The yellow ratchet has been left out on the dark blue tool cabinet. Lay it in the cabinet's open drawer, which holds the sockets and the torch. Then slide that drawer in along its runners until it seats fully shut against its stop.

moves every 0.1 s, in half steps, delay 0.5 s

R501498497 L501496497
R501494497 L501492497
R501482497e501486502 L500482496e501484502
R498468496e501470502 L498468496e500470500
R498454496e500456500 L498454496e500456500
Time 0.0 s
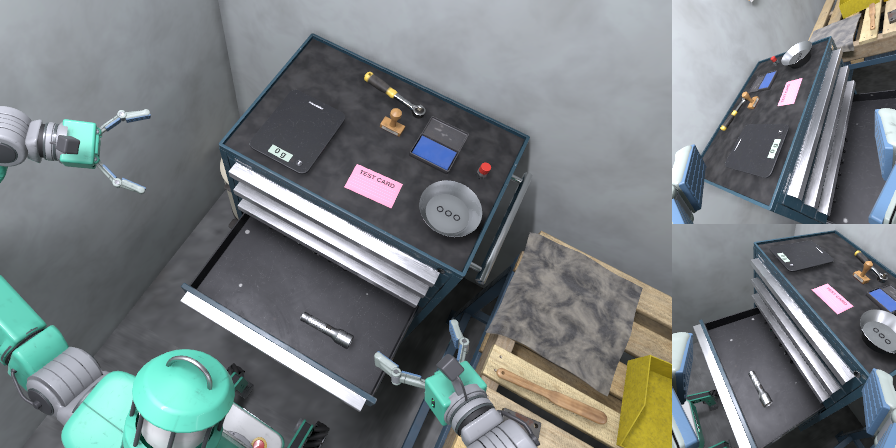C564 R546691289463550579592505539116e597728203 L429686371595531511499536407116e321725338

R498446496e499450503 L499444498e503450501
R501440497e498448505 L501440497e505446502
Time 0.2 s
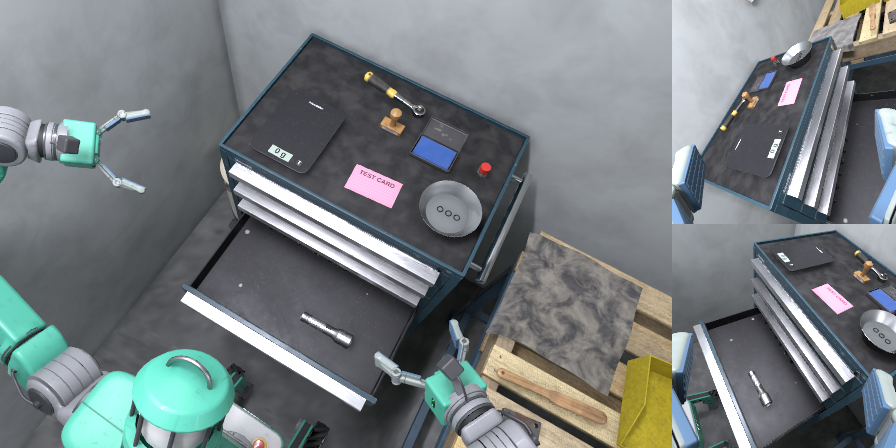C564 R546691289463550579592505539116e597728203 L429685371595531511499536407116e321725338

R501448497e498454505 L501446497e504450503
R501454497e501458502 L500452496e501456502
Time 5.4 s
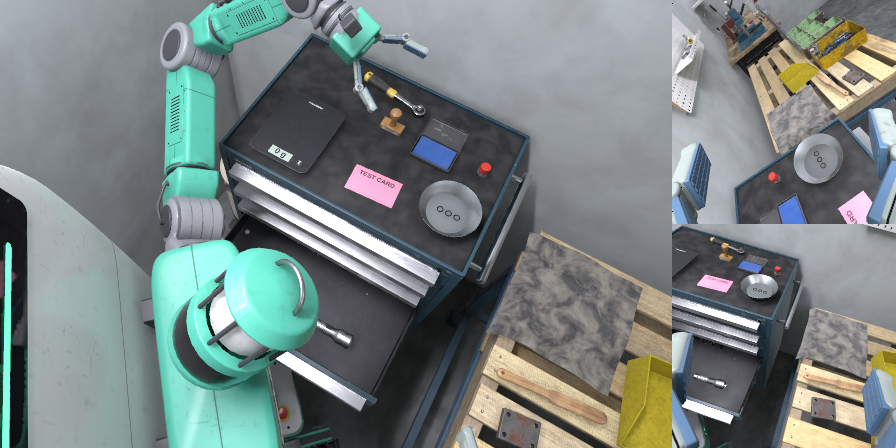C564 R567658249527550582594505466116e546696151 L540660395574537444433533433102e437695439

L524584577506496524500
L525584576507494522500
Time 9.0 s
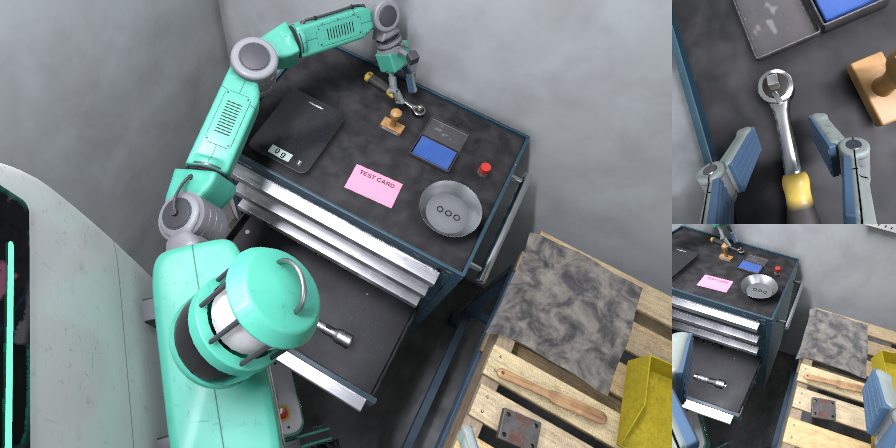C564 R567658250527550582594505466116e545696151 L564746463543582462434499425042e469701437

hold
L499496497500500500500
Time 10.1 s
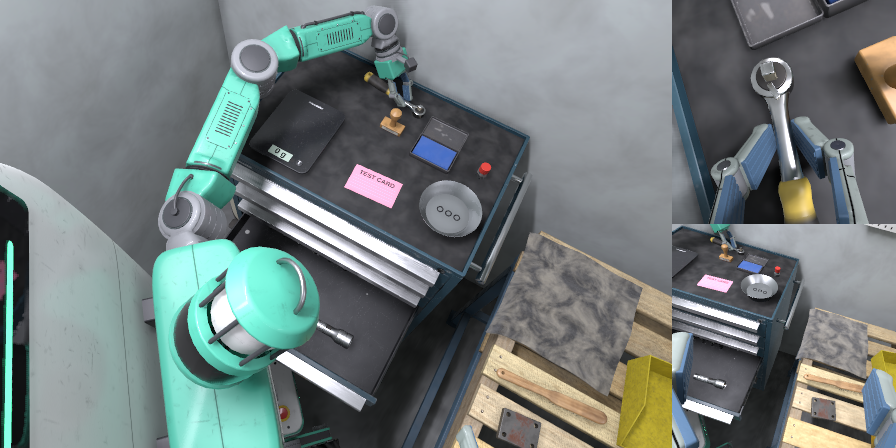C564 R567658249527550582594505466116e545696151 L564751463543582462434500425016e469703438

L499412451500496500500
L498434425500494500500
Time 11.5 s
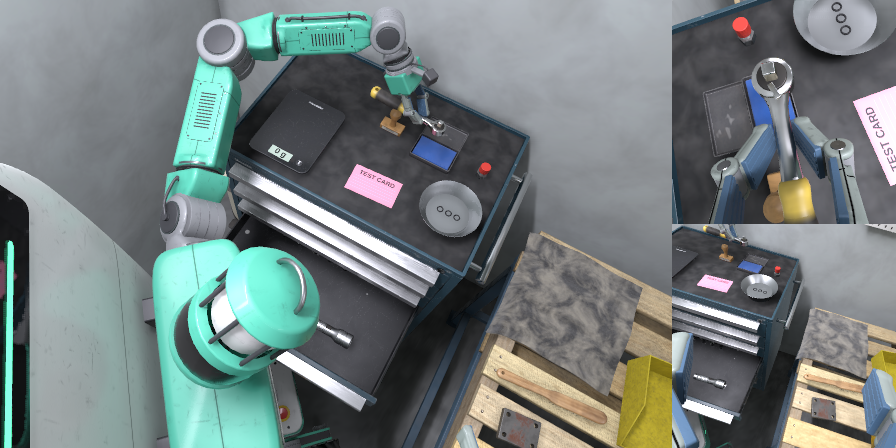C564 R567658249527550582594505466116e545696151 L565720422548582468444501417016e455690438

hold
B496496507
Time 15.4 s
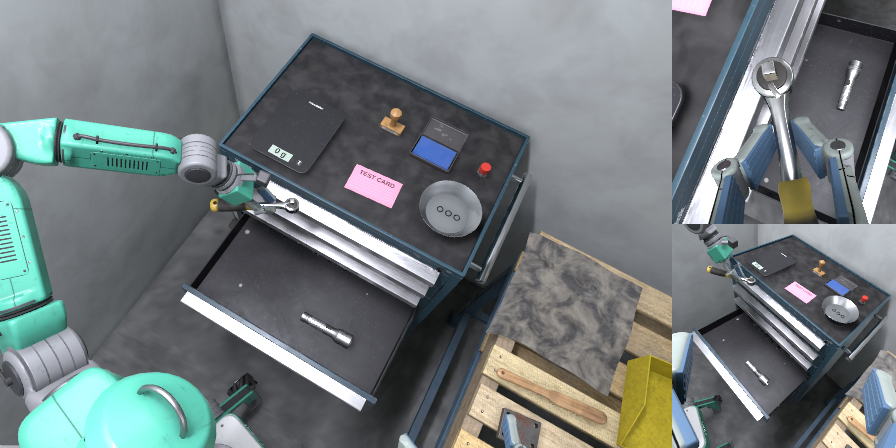C564 R549658256483550585598505517116e578696159 L481742373557582501503500400016e371668357

L507606484502490499500e602550514
L502608490502490499500e581570532
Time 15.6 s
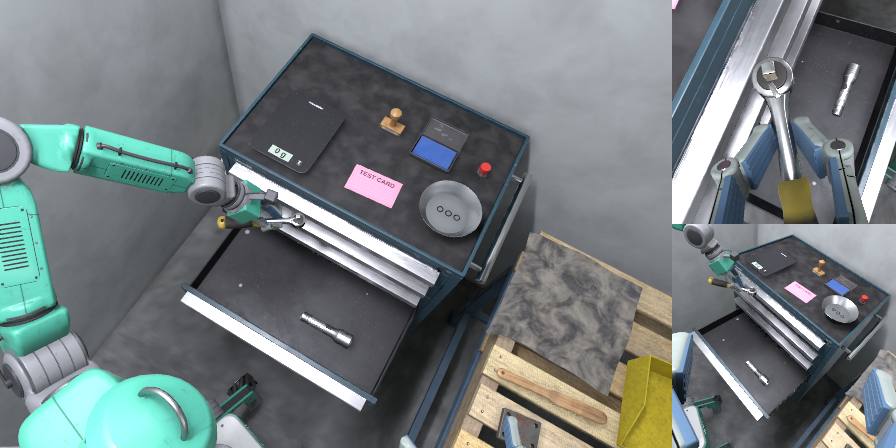C564 R549658255483550585598505517116e579696159 L484750367557582503506500400016e384657351

L497608497500492500500e556584545
L497610500500492500500e542598551
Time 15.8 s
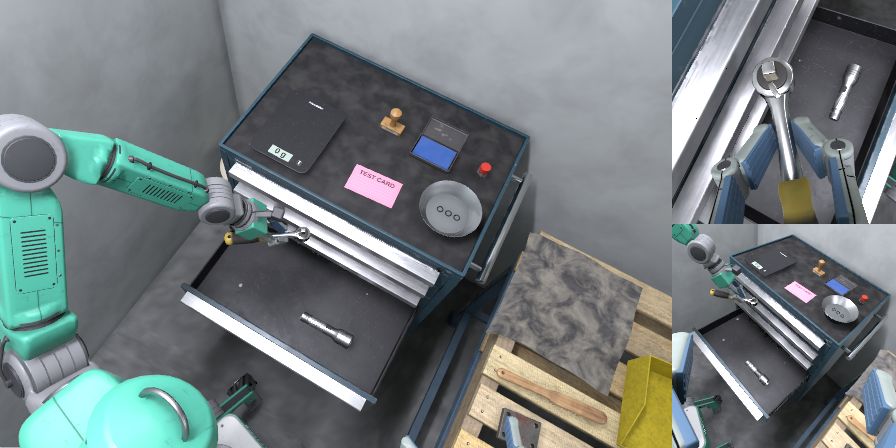C564 R549658255483550585598506517116e579696159 L487760363557582505510500400016e399653347

L497610500500492500500e540602545
L497610500500492500500
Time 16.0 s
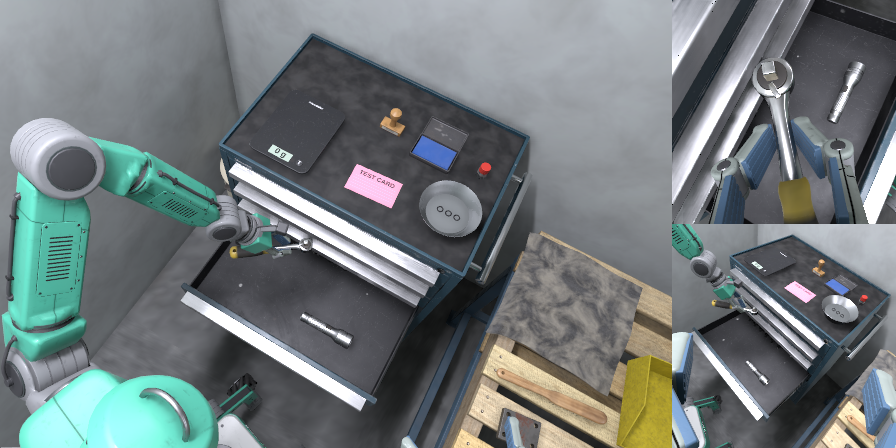C564 R549658255483550585598506517116e578696159 L488771360557582507513500401016e412655346

L496606498500492500500
L497598497500494500500
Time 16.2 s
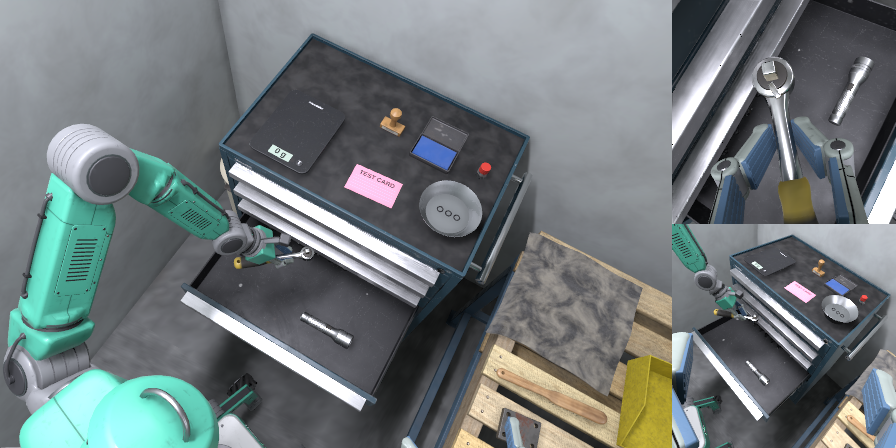C564 R550658255483550585598506517116e578696159 L489782359557582510517500401016e420661348

L497592497500496500500
L497590500e523590512
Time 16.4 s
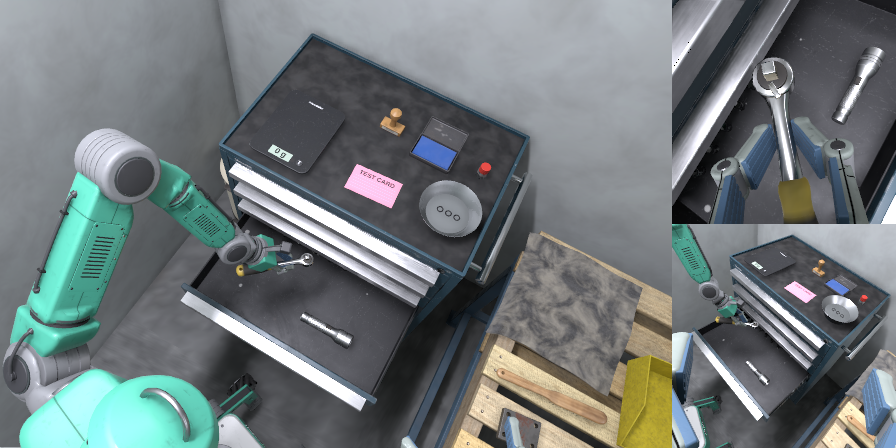C564 R549658255483550585598506517116e578696159 L489793359556582511520500402016e425671353

L497588500e518590509
L497586500e517588504
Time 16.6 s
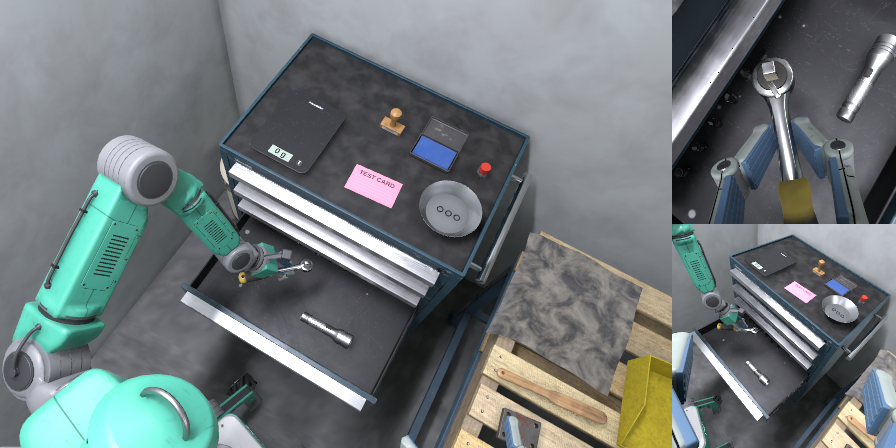C564 R549658255483550585598505517116e578696159 L489805359556582513523500403016e429681357

L497574500e508576504
L497556500
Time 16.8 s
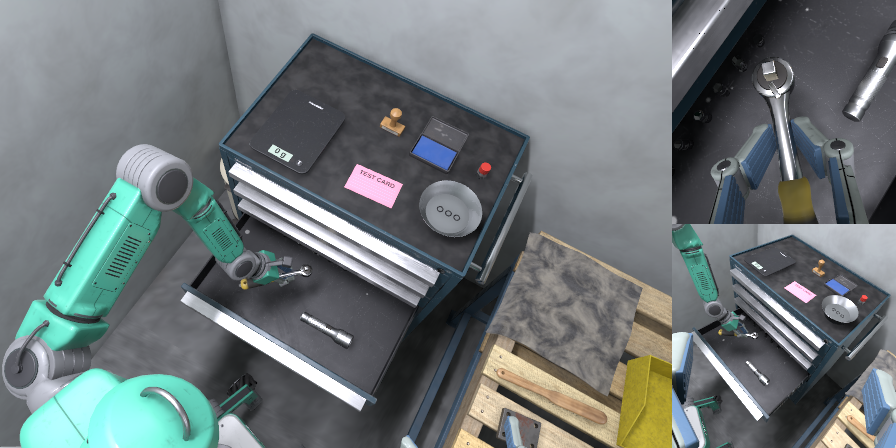C564 R549658255483550585598506517116e578696159 L489816359555582514525500403016e432691359

L496542498500498500500
L499530498
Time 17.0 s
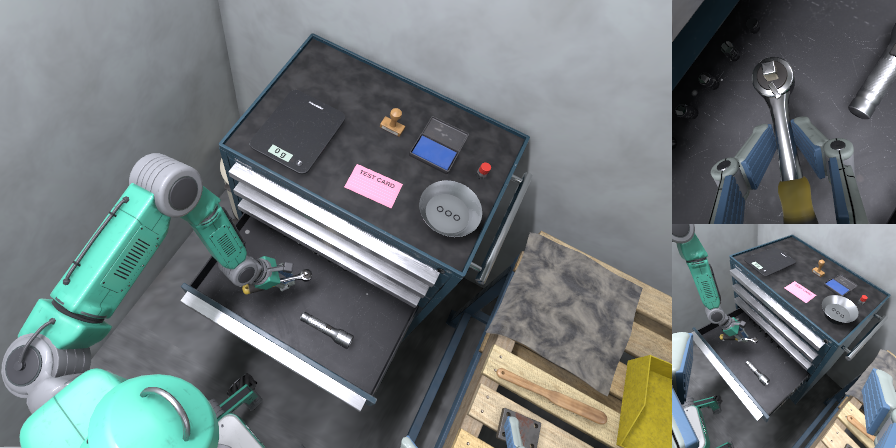C564 R549658255483550585598505517116e578696159 L489825359555582515526500403016e435700361

L499522498
L497514500502500499526
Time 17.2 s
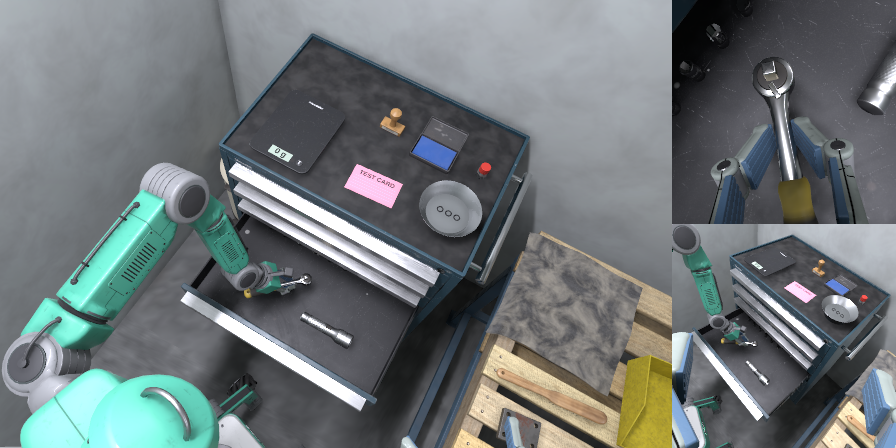C564 R549658255483550585598506517116e578696159 L489835359555582515526500403016e436709361

L497508500
L497504500
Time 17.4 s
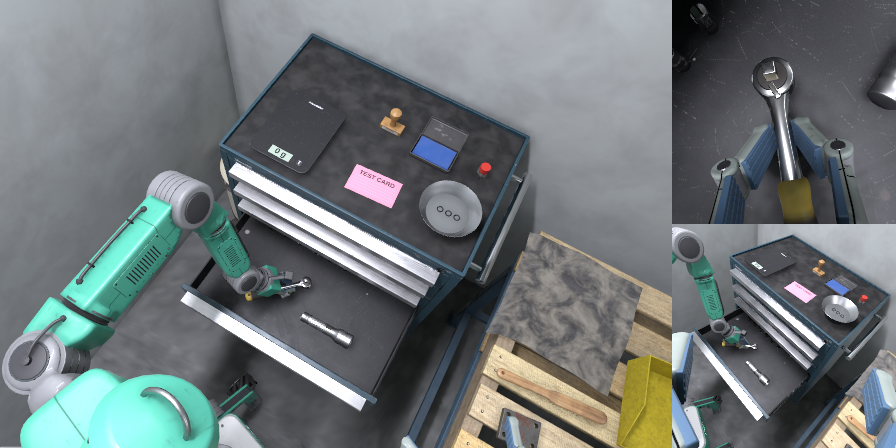C564 R549659255483550585598506517116e578696159 L489842359555582515526500403016e437716362

hold
hold
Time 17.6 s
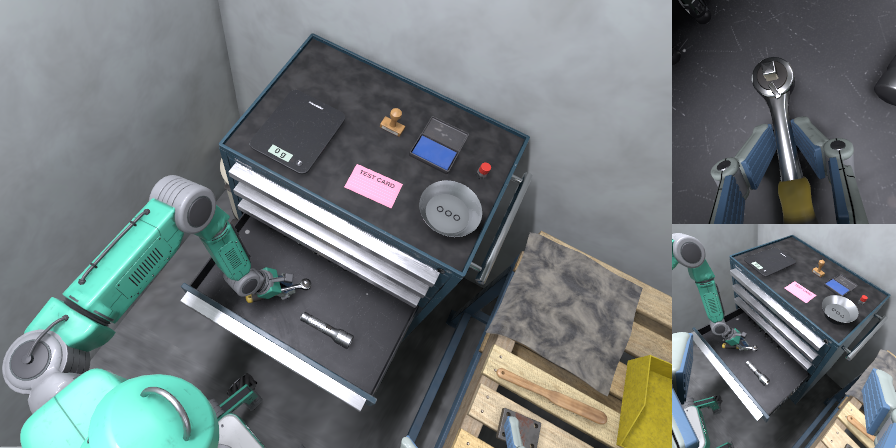C564 R549658255483550585598506517116e578696159 L489846359555582515527500404016e437720362

hold
hold
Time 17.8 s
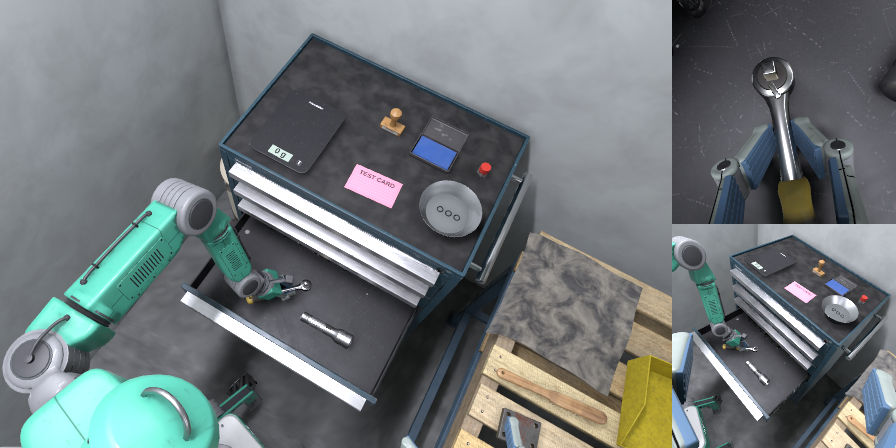C564 R549658255483550585598506517116e578696159 L489848359555582515527500404016e437722361

hold
hold
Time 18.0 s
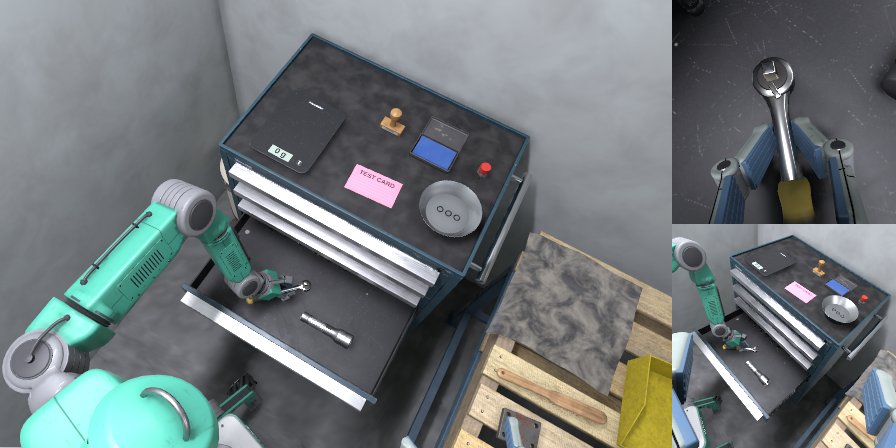C564 R549658255483550585598505517116e578696159 L489848359555582516527501404016e437722362

hold
L497498503
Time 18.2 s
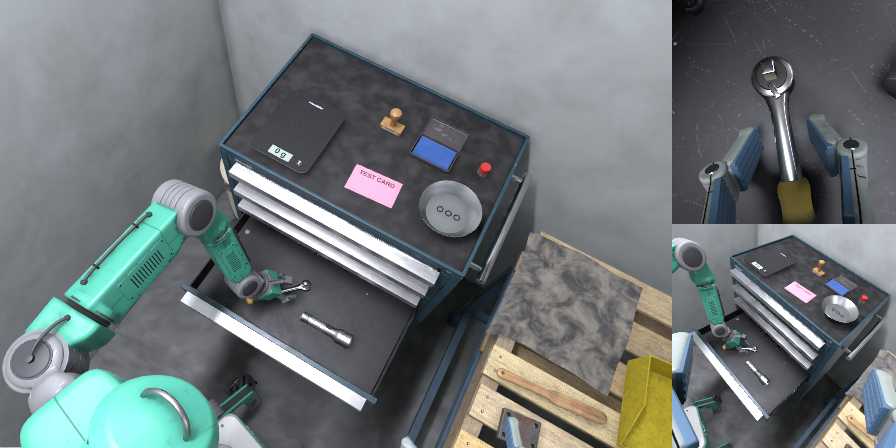C564 R549658255483550585598506517116e578696159 L489848359555582516527501404042e437723362

L497500503
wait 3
L497474503
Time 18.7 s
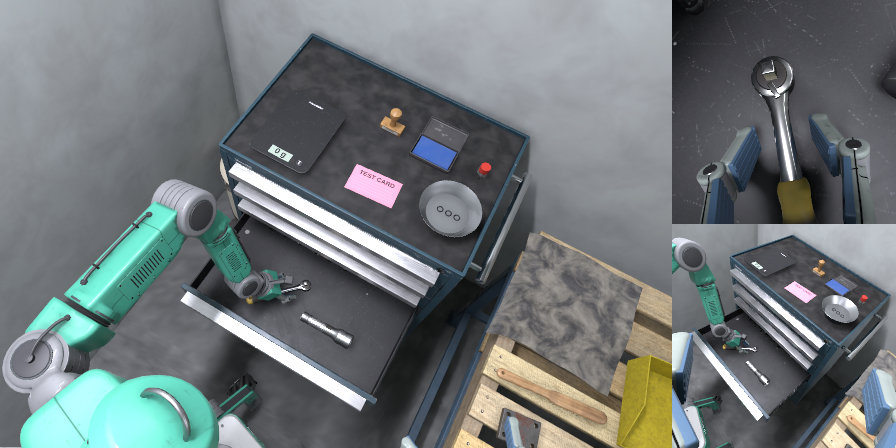C564 R549658255483550585598506517116e578696159 L489848359555582516527501404042e437723362

Re501500502 L497446503e503450500
L498414501500500500500e499416498
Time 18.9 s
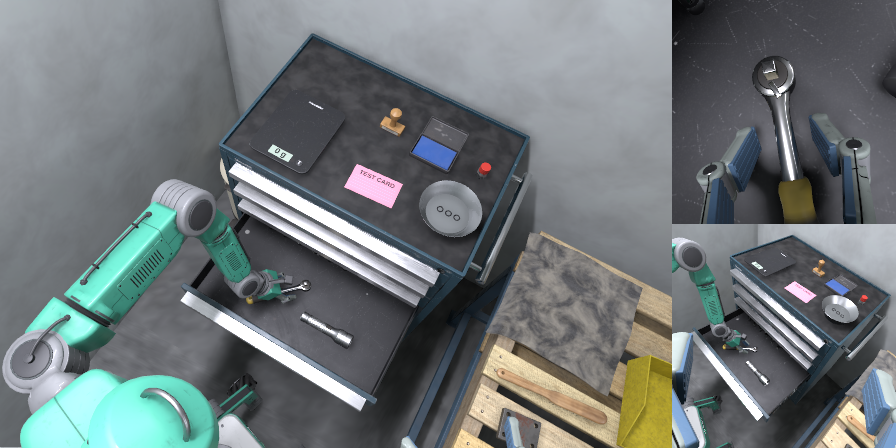C564 R549658255483550585598506517116e578696159 L489848359555582516526500404042e437723362

L498398494500500500460e498402494
L492394478500498500460e500402487
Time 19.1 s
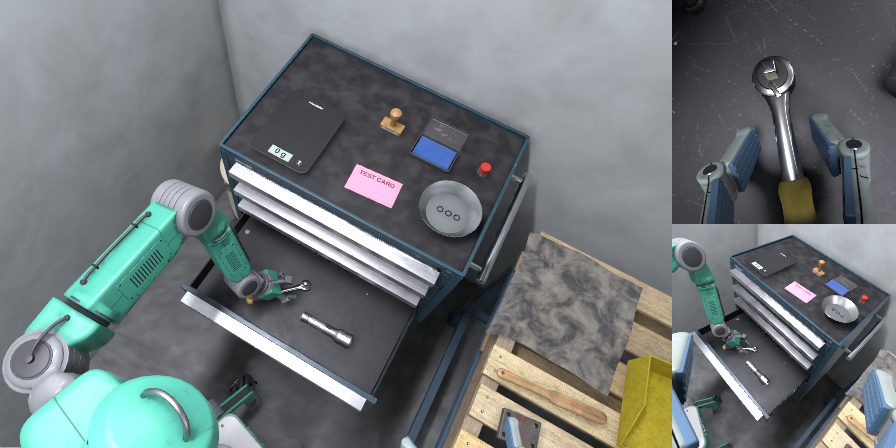C564 R549658255483550585598506517116e578696159 L489848359555582515526500404042e436723362

L486402455500496497460e506410479
L476440424502492496464
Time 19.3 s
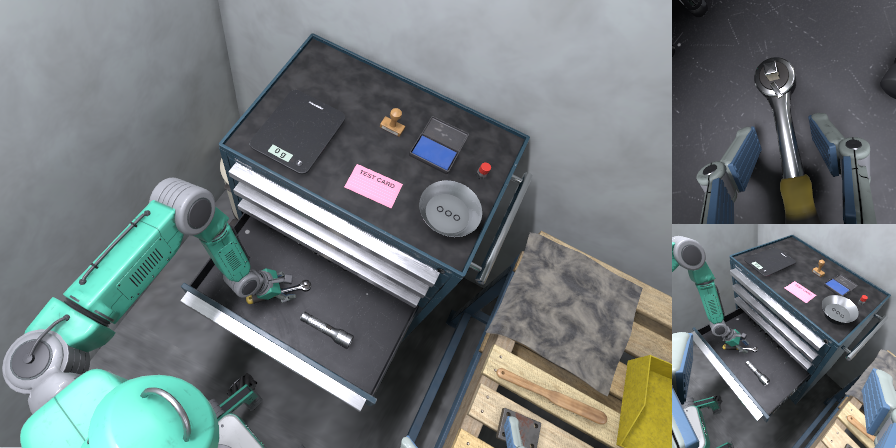C564 R549658255483550585598506517116e578696159 L489845359555582516527500404042e436722362

L469472401502488493500
L465492389502488493500e548522473
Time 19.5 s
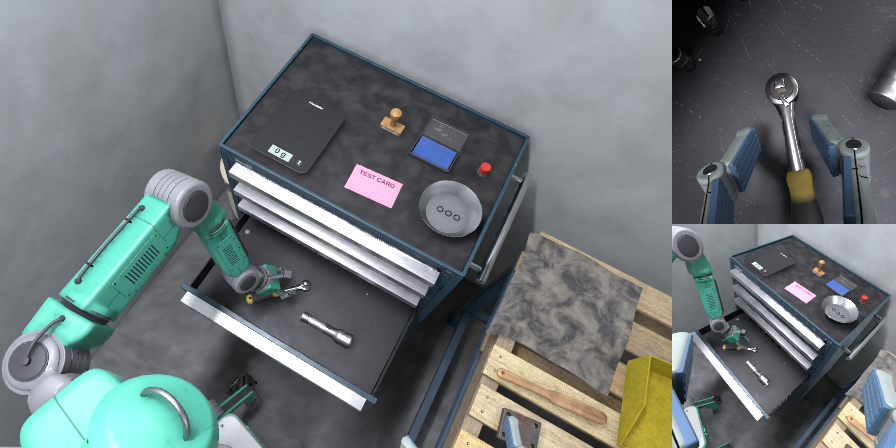C564 R549659255483550585598506517116e579696159 L489837359555582516527500404042e436714362

L465498389502488493500e554538471
L463500387502488493500e557552468
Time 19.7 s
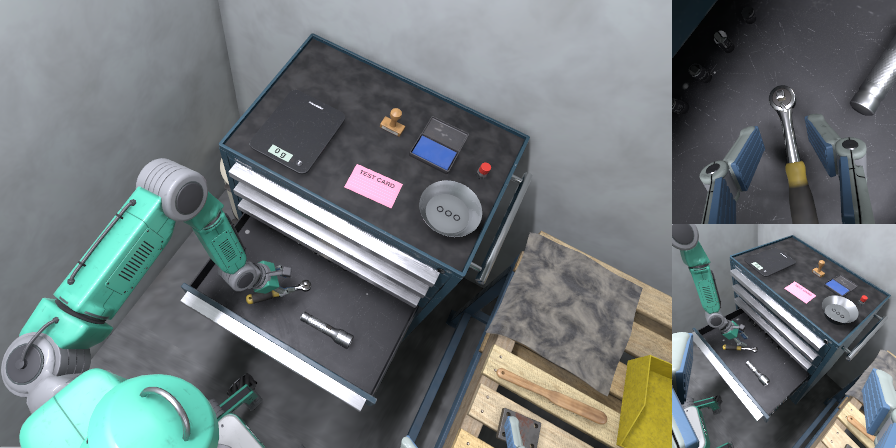C564 R549658255483550585598506517116e579696159 L488826357555582516527500404027e436703361

L465498386502486493500
L465498389502486493500
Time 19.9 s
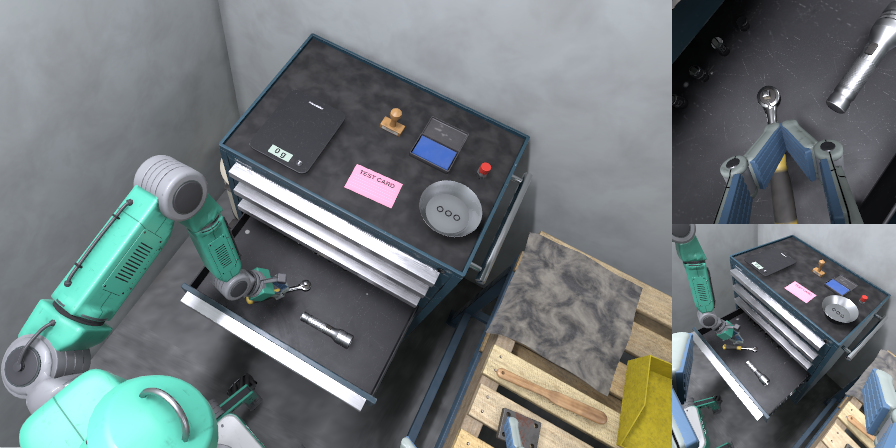C564 R549658255483550585598505517116e579696159 L485821348556581519530501405000e437696358

L465500389502488493500e555584457
L464506392502488493500e556596445
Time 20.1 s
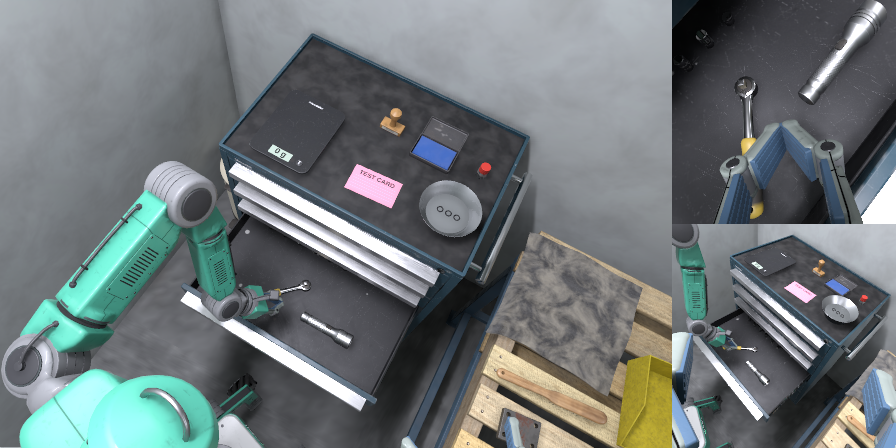C564 R549658255483550585598506517116e579696159 L482820337557579522535501406000e442697356

L468516396502488493500
L474540422502490496500e522614458
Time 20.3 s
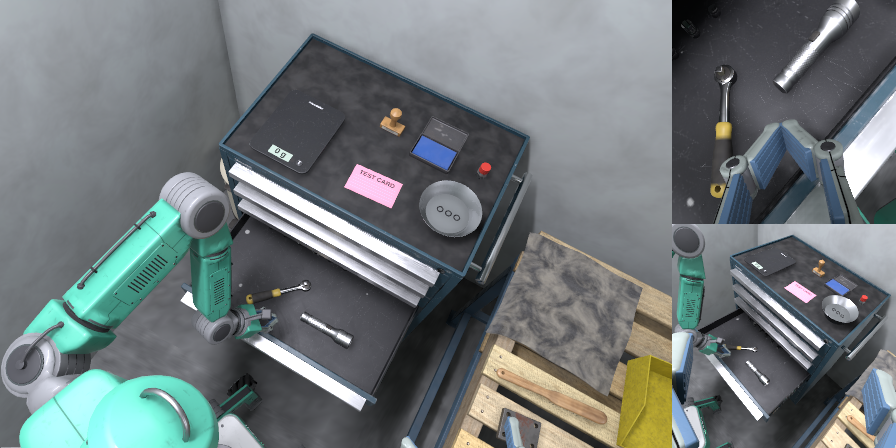C564 R549658255483550585598506517116e579696159 L478820325558578525539500408000e447702353

L484562453e492610484
L495572488500498497500e479584499
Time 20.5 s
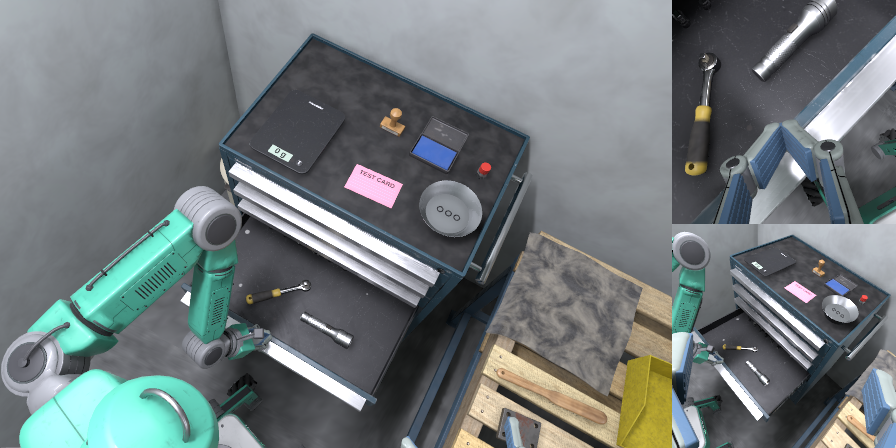C564 R549658255483550585598506517116e579696159 L475820314558576528543500410000e452709350

L505566512
L516538531
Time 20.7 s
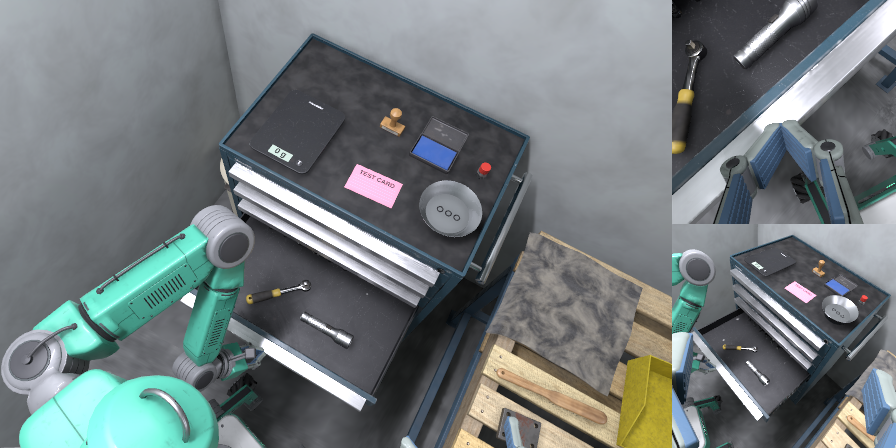C564 R549659255483550585598506517116e579696159 L472821303559575531547500412000e458718344

L520516540
L523500543
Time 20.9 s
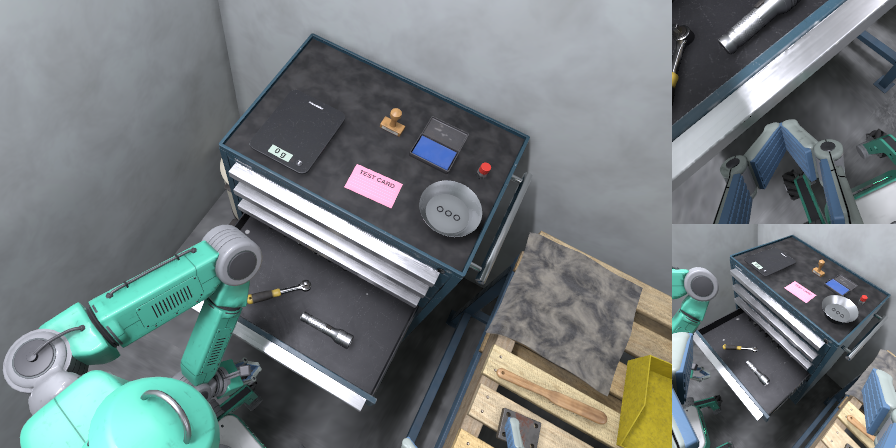C564 R549658255483550585598506517116e579696160 L469825296558574534550500413000e461730340

L522498542
L523498546e493464519
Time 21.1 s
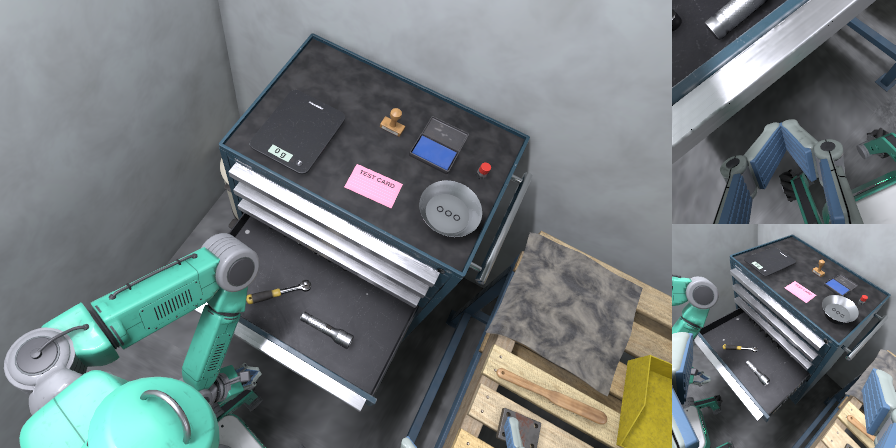C564 R549658255483550585598506517116e579696159 L470833295559573534550500414000e459740339

L529498554e493460519
L538498570e486456524
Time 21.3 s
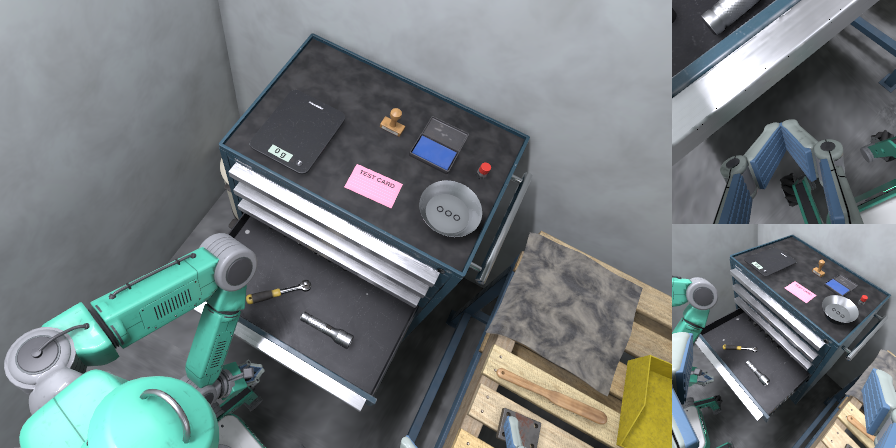C564 R549658255483550585598506517116e579696160 L471837299559573534550500414000e458742340

L541496578e483452527
L544496583e482454525
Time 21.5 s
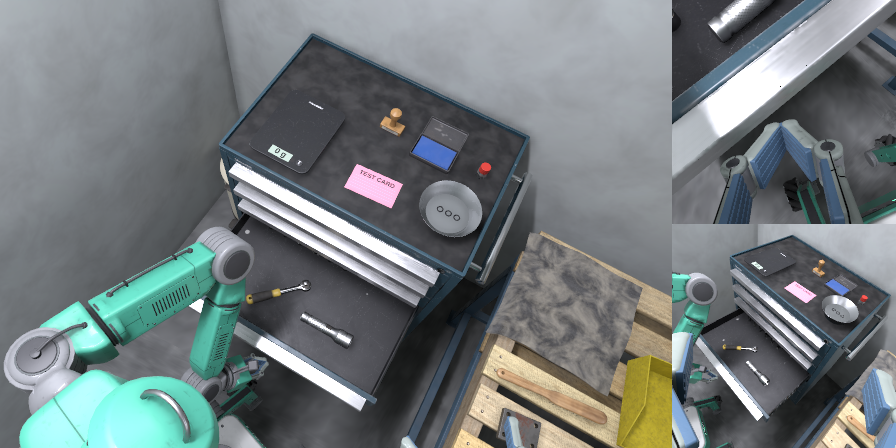C564 R549658255483550585598506517116e579696159 L474837303559573534550500414000e456739343

L546496587e482458523
L547496588e486462517
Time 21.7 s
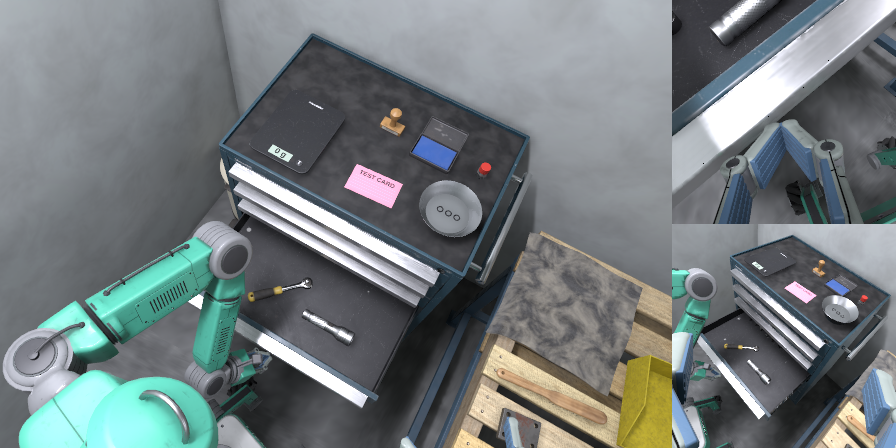C564 R549658255483550585598505517116e579696159 L476837307559573533550499413000e456736345

L547494588
L547494588
